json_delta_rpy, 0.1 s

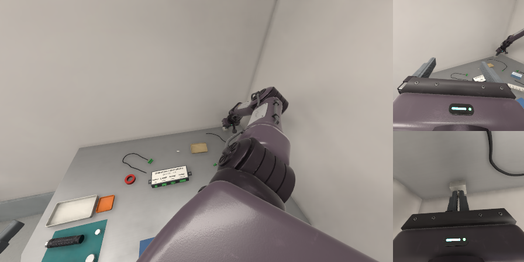R 282 -830 43, 28 -36 -89, 78 62 0, 4. L 463 82 424, 41 -91 -7, -90 -39 -18, 110. Base. Camera 96 -73 708, 37 -62 -69, -86 -52 0

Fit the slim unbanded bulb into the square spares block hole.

{"right": {"position": {"x": 0.2, "y": 0.3, "z": -1.3}, "grip": 0.06}}
